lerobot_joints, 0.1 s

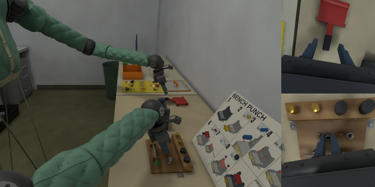R joints 51 27 -75 93 -139 73 47, 799 -3 811, 33 11 -94, 31 -95 0, 15. L joints 35 55 -44 92 -130 70 34, 835 502 870, 37 5 -93, 12 -99 0, 57. Torso joints 811. Base. Camera 700 -637 1349, -2 91 -41, 100 4 3
{"right_j1.pos": 51.2, "right_j2.pos": 26.8, "right_j3.pos": -75.1, "right_j4.pos": 93.1, "right_j5.pos": -139.3, "right_j6.pos": 73.1, "right_j7.pos": 47.0, "right_grip.pos": 13, "left_j1.pos": 35.3, "left_j2.pos": 55.0, "left_j3.pos": -43.9, "left_j4.pos": 91.7, "left_j5.pos": -130.5, "left_j6.pos": 69.5, "left_j7.pos": 34.1, "left_grip.pos": 52, "t1.pos": 811.2, "forward.pos": 0.0, "left.pos": 0.0, "turn_left.pos": 0.0}

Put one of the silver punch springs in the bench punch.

{"right_j1.pos": 52.5, "right_j2.pos": 26.9, "right_j3.pos": -74.6, "right_j4.pos": 95.1, "right_j5.pos": -138.0, "right_j6.pos": 75.3, "right_j7.pos": 46.7, "right_grip.pos": 12, "left_j1.pos": 35.3, "left_j2.pos": 55.0, "left_j3.pos": -43.9, "left_j4.pos": 91.8, "left_j5.pos": -130.5, "left_j6.pos": 69.5, "left_j7.pos": 34.2, "left_grip.pos": 52, "t1.pos": 811.2, "forward.pos": 0.0, "left.pos": 0.0, "turn_left.pos": 0.0}
